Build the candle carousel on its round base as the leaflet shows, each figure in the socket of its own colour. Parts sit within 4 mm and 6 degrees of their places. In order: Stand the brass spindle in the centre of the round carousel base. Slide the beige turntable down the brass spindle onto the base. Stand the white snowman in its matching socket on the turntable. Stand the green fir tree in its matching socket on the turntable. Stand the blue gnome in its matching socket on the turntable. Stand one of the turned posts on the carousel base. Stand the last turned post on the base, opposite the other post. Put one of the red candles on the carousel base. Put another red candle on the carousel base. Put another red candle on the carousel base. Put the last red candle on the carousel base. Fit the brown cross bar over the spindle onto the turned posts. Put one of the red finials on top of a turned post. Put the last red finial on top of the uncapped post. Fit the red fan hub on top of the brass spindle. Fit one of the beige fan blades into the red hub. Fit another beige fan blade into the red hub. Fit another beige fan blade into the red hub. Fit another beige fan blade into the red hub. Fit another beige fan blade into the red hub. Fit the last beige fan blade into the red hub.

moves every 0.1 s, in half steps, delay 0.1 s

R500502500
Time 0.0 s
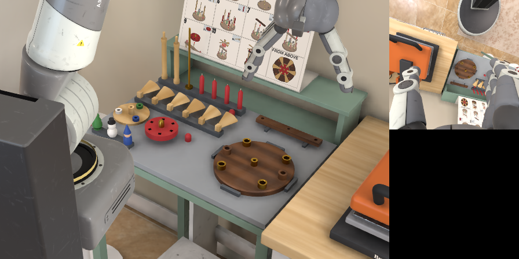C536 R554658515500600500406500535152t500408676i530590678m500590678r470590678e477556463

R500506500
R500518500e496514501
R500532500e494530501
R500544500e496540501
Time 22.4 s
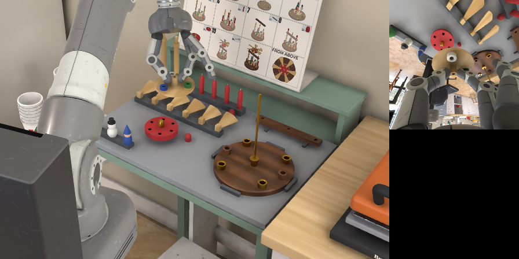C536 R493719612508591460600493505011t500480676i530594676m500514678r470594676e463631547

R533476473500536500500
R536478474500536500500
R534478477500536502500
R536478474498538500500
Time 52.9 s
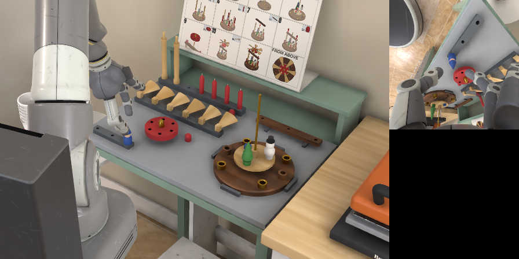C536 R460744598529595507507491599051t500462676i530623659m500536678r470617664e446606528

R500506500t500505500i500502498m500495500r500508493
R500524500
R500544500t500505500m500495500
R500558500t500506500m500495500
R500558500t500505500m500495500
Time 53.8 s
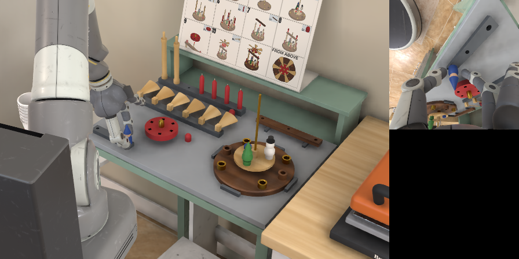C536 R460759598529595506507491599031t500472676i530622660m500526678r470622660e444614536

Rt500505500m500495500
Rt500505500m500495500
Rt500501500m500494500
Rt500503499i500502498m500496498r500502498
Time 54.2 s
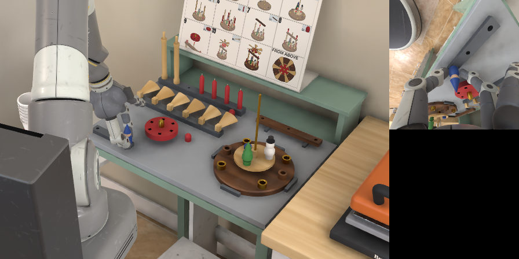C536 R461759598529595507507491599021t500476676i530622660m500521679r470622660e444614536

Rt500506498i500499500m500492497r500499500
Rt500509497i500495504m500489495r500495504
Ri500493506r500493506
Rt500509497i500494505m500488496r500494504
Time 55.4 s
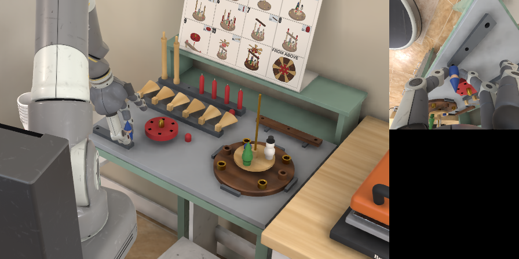C536 R462755598530595506508491599019t500477676i530608670m500520678r470604672e445612534

R576468481500516500500e542474473
R592472480500518500500i500498501r500499500e544478475
R598478480500518500500
R602484480498520500500i500498501r500499500
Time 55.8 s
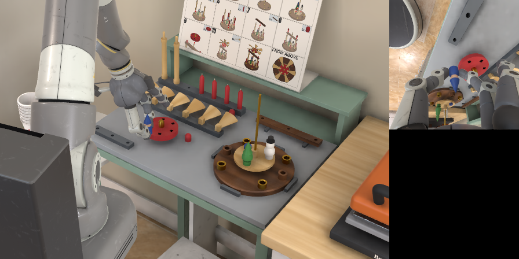C536 R477748594530595504518490598019t500477676i530603673m500520678r470599675e453607529

R604490481498520498500i500498501r500497501
R605492483500520498500
R605494483500520500500i500498501r500497501
R605496483500520500500
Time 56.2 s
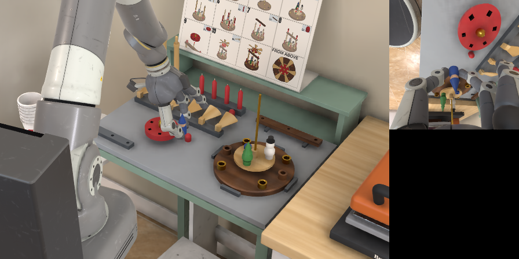C536 R500744590531595498532491594019t500477676i530601674m500520678r470597675e463606527

R606498481500520498500
R604500481502518498500
R599500484502518500500
R585504485500516500500
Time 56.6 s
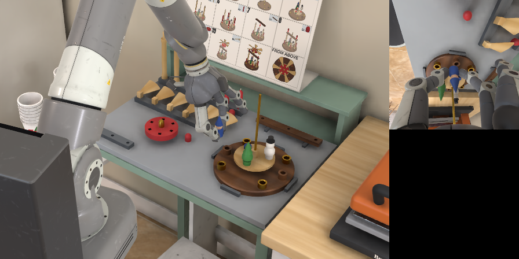C536 R521743587530595494545491589019t500477676i530600675m500520678r470595676e473609527

R567506489500512500500
R544508493500508498500
R524508497
R510508498
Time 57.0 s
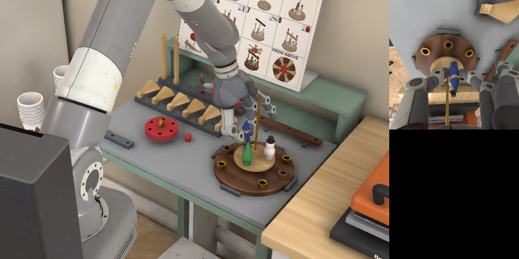C536 R539744584529595491555491583019t500477676i530600675m500520678r470595676e480613528

hold
R500502500
hold
R500502500500502500500
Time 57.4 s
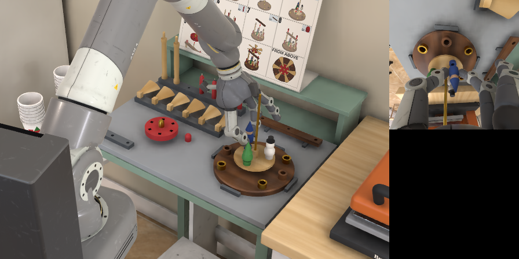C536 R540745584530595491555491583019t500477676i530600675m500520678r470595676e481614529

hold
hold
hold
R498506500
R498510498500500502500
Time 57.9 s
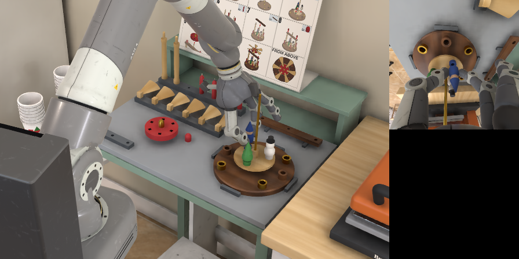C536 R540745584530595491556491583019t500477676i530600675m500520678r470595676e481614529

R500512498
R502512500
R500512500
R498510500
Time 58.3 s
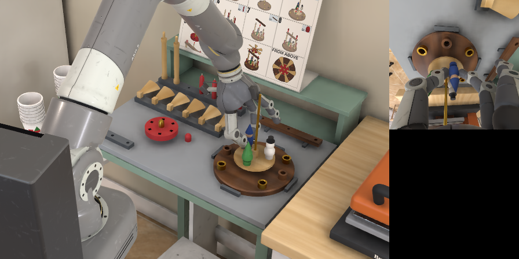C536 R540747584529595491556491583019t500477676i530600675m500520678r470595676e482615529

R500510500
R500510500
R500508500
hold
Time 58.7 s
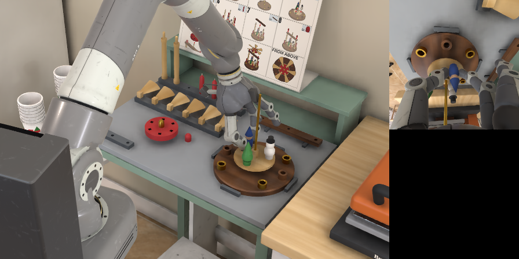C536 R540749584529595491556491583019t500477676i530600675m500520678r470595676e482616530

hold
R500504500t500507498i500499500m500491497
Rt500502499m500497499
Rt500499500i500501500m500501500
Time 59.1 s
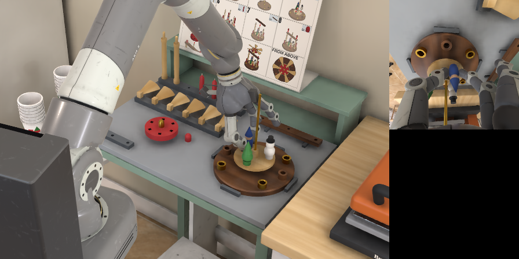C536 R540749584529595491556491583019t500477676i530599675m500520678r470595676e482616530

Rt500498500i500501500m500502500
R500494500t500496500m500503500
R500482500t500495500m500504500
R500464500t500490500i500512493m500510500r500514492
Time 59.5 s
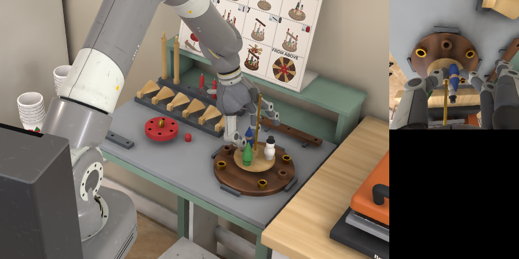C536 R540748584529595491556491583025t500474676i530600675m500523678r470595676e482616530

R498452500t500492500i500514491r500517491
R496456503500496500500i500512492m500506500r500517490
R492468510500492500500i500513490r500515490
R484478522500486498500i500514489r500513490
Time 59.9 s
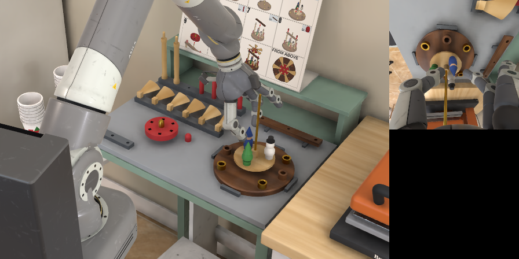C536 R540738584529595492554491584042t500466676i530610669m500531678r470612667e480611526

R476482533498478498500
R470484543497470496500i500505496r500505495
R469484547499466496500i500503497
R467484551499464496500r500502499
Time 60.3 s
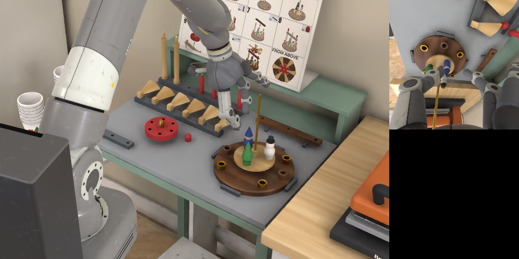C536 R534734592532595497537491593042t500466676i530623658m500532678r470623658e477609525

R467486551499464496500
R468488553499464496500i500504497
R470488553499462496500e498498498
R469490551499462496500i500502498e499498496
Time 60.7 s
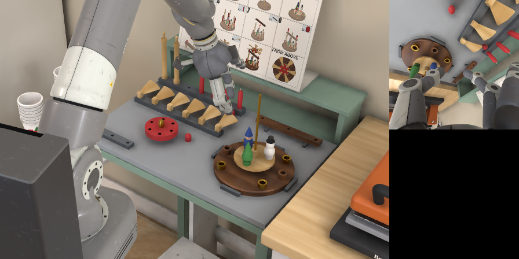C536 R528731603534594504513491599042t500466676i530622659m500532678r470625657e474609526

R471490551501464496500
R472490553501464496500
R469490551501464496500
R471490551501464496500
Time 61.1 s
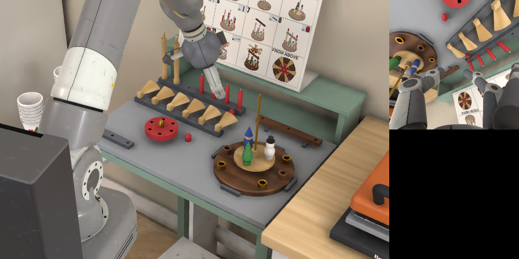C536 R521728614535593514484491598042t500466676i530625657m500532678r470625657e474609527

R472490553502464498500
R471490551502464498500
R473490550504462497500
R473490550504462497500
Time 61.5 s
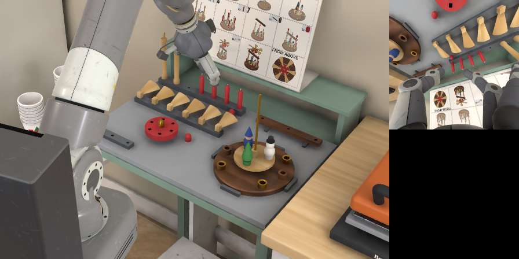C536 R513725627531592525454492588042t500466676i530625657m500532678r470625657e475611528

R474492552504464497500
R474492552504464497500
R474490552504464497500
R474490552505464497500
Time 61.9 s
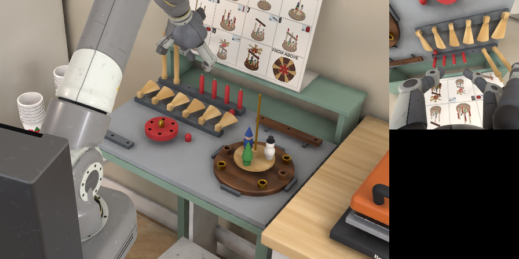C536 R507722639525590535430492571042t500466676i530625657m500532678r470625657e478613529

R474492552505464497500
R474492552504462497500
R474492552504462499500
R476494554506464499500
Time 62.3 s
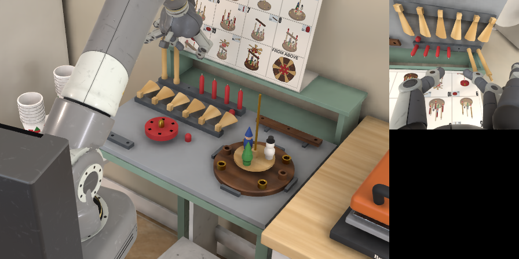C536 R501720651516589543413493548043t500466676i530625657m500532678r470625657e482618531

R477494556506464499500
R477496556504464499500
R478496555504466501500
R483500548504470501500
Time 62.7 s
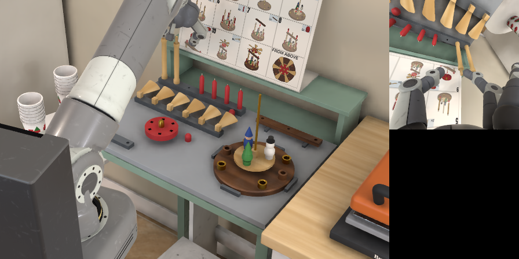C536 R495718663504588548403492522043t500466676i530625657m500532678r470625657e488627536

R487502539504476499500
R489504527504484499500
R493506516504490501500
hold
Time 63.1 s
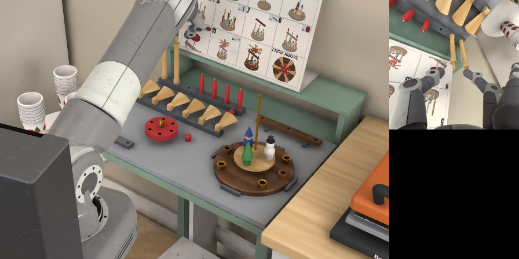C536 R492718671496587550401492506043t500466676i530625657m500532678r470625657e490636540

R500504502
R498502500500500500500
hold
hold
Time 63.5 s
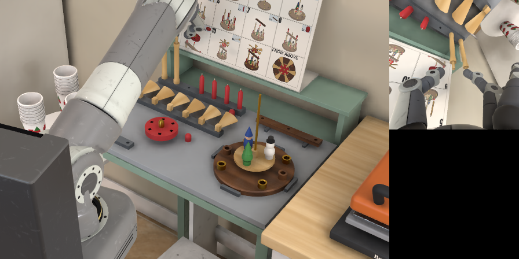C536 R492719672495586550400492505043t500466676i530625657m500532678r470625657e491638541

R498524500t500505500m500495500
R498548500t500506500
R498560500m500495500
R500556500t500506500m500494500
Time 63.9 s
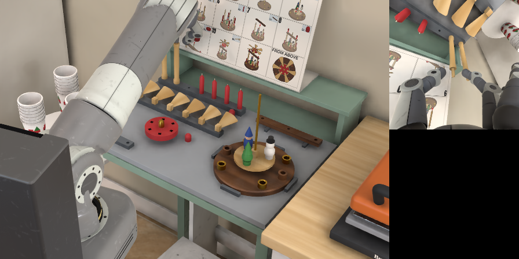C536 R492725672495586550400492505035t500470676i530625657m500528678r470625657e491640542

R500546498t500506500m500495500
R500530500t500506500m500495500
R500516500t500506500m500494500
Rt500506500m500495500
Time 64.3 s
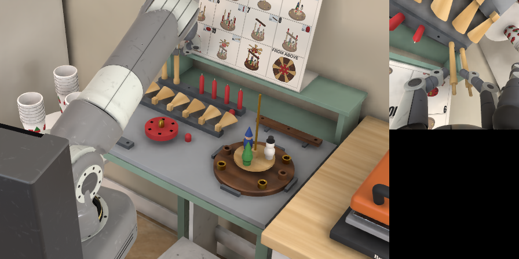C536 R491734672495586550400492505023t500476676i530625657m500522678r470625657e492644543

Rt500506500m500494500
Rt500506500m500494500
Rt500502499m500497499
Rt500505497i500497503m500492496r500497503
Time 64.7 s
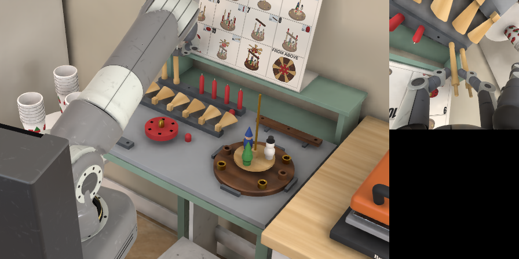C536 R492734672495586550400492505014t500481677i530625657m500518679r470625657e492644543

Rt500508496i500493506m500486494r500493506
Rt500509496i500493506m500485494r500493506
Ri500492506r500492506
Rt500509497i500492506r500492506
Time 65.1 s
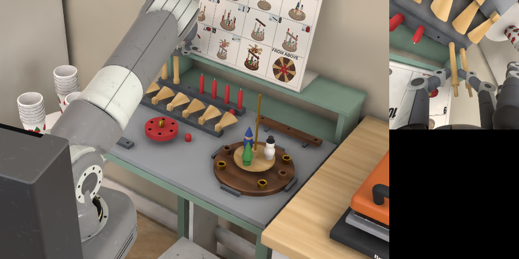C536 R492734672495586550400492505012t500481675i530618662m500517678r470618662e492644543

Ri500492506r500492506
Ri500492505r500492505
R500500500i500492505r500492505
R500494500i500493504r500493504
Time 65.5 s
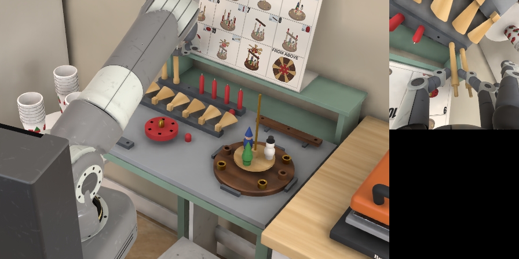C536 R492734672495586550400492505012t500482676i530610669m500517678r470610669e492644543

R500486498i500492504r500492504
R500478498
R501472494500502500500i500494503r500494503
R507472482500508500500i500494503r500494503
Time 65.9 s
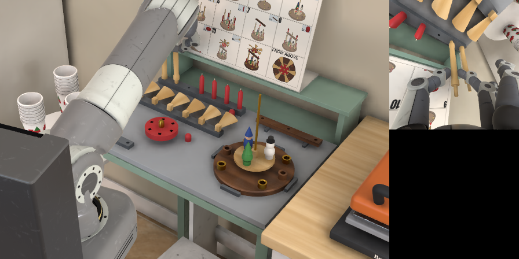C536 R491730671495586550400492505012t500482676i530600674m500517678r470600674e492642543

R514476469500516500500
R519480453500522500500
R523482442498526500500
R527482431498532500500e483426456
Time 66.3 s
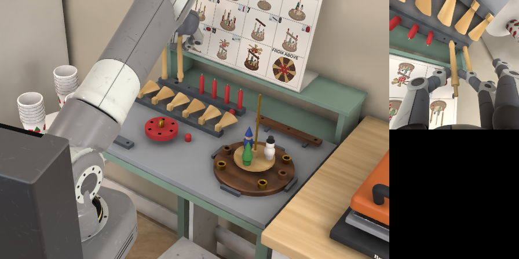C536 R495724663502586551402492518012t500482676i530595676m500517678r470595676e491632537

R530482425500536500500
R529486421500536500500
R527490421498538500500
R527494423498538500500
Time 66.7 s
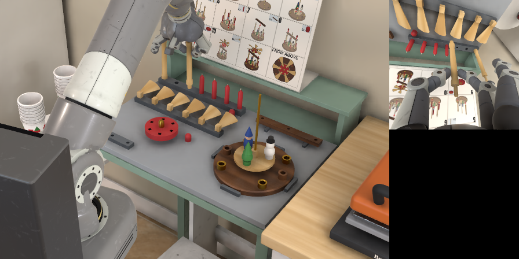C536 R501721649514586550409491541012t500482676i530595676m500517678r470595676e485616528

R529496423498538500500
R529500421498538500500
R527502421498538500500
R527502421498538500500
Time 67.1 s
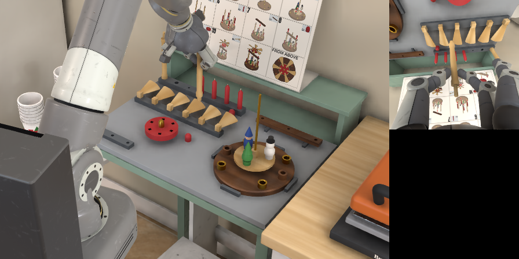C536 R509719629528586543427490568012t500482676i530595676m500517678r470595676e475605521

R529504423498538500500
R529506423498536500500
R529508423498536500500
R529508423498538500500
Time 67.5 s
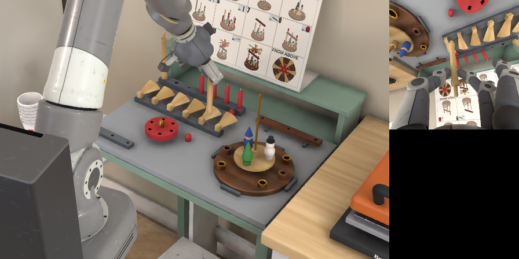C536 R516720611538586533449489585012t500482676i530595676m500517678r470595676e468599516

R530510425498538500500
R527512429498534500500
R524512438498530500500
R518512449498524498500
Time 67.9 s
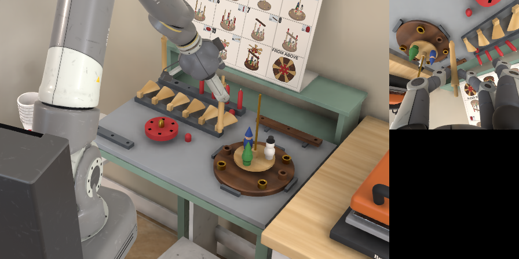C536 R523721595545587522474489596012t500482676i530595676m500517678r470595676e463596513

R515514462498520498500
R509514476498512500500
R505512487500506500500
R503508493
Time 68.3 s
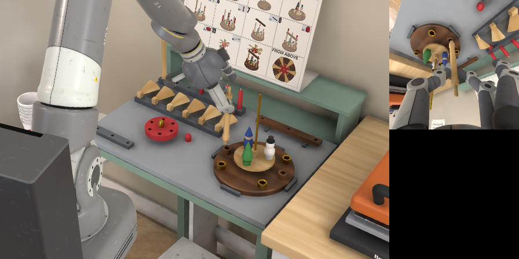C536 R526724588547587516486490598012t500482676i530595676m500517678r470595676e462596513

hold
hold
R500502500
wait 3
R500508502
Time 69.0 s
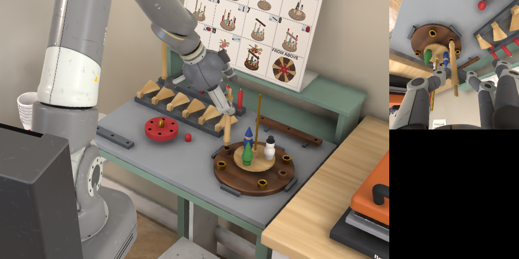C536 R526724587548587515487490599012t500482676i530595676m500517678r470595676e462596514

R500514502
R500514502500502498500
R500512500
R500510498500500500500
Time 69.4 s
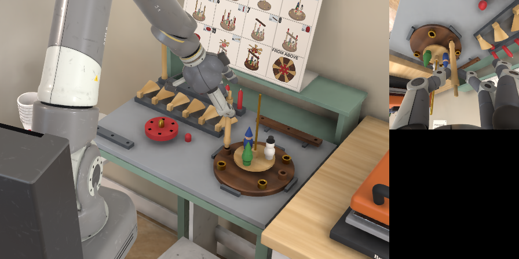C536 R527726587548586515488490599012t500482676i530595676m500517678r470595676e462597515

R502512498
R502514500
R500516500
R498514500
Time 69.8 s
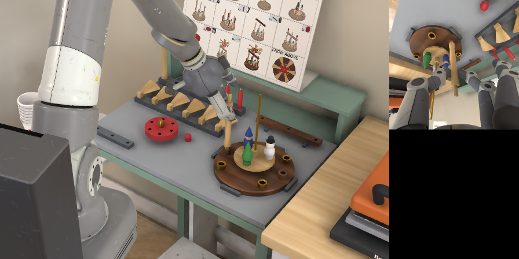C536 R527729587548586515488490599012t500482676i530595676m500517678r470595676e462598517

R500512500
R500508500
hold
hold
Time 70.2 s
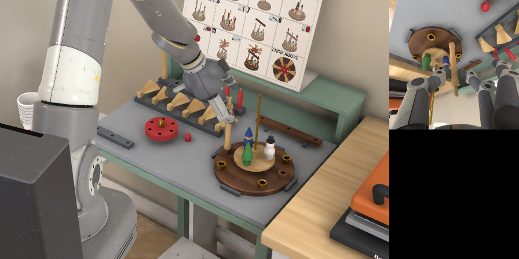C536 R527731587548586515488490599012t500482676i530595676m500517678r470595676e462599518

Rt500507498m500489496
R500504500t500502499m500496499
Rt500499500m500501500
Rt500498500m500502500
R500496500t500497500m500503500
R500484500t500496500m500504500
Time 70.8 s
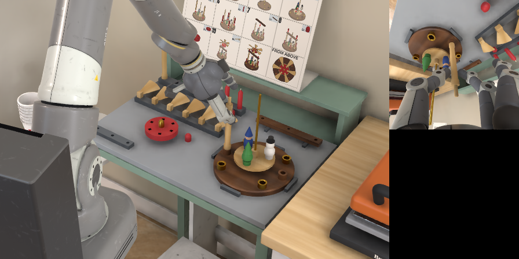C536 R527731587548586515488490599016t500480676i530595676m500519678r470595676e462599518

R500466500t500488500i500514492m500512500r500515492
R500456498t500488500i500519489m500512500r500519489
R496460501i500520488m500509500r500519489
R491472504500498500500i500517488r500515489
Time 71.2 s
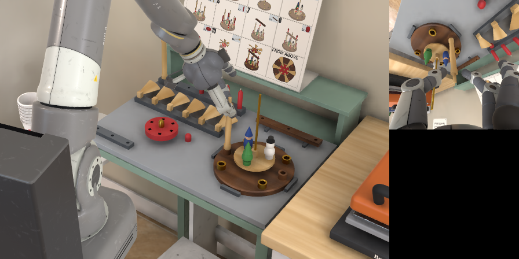C536 R527723587548586515487490599037t500469676i530609669m500530678r470609669e462596514

R476484513498496500500i500512491r500511491
R462488524498492500500r500505496
R447490543500488500500i500504497r500503497
R440492559500484500500r500504497
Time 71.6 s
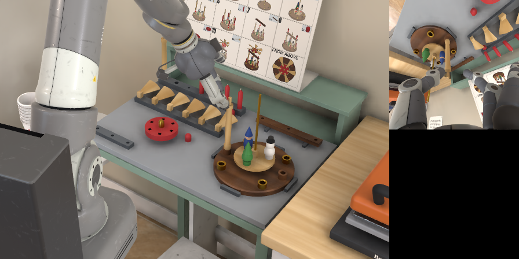C536 R520718591547587517483490598042t500466676i530624658m500532678r470619662e460594511

R444494577498482498500r500505496
R452494587500482498500i500501499r500505496
R457496592500480500500i500502498r500505496
R461496591500478500500r500503497
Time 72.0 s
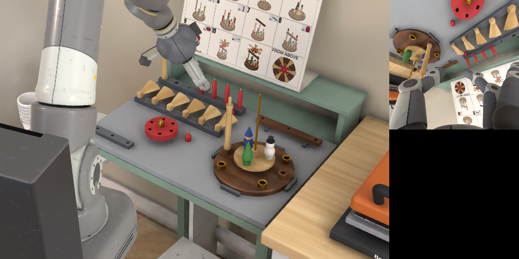C536 R508716609545586523469491595042t500466676i530623659m500532678r470622659e458597516

R464498593500480500500e513528534
R462498595502480500500
R464498595502480500500
R464498593502478500500
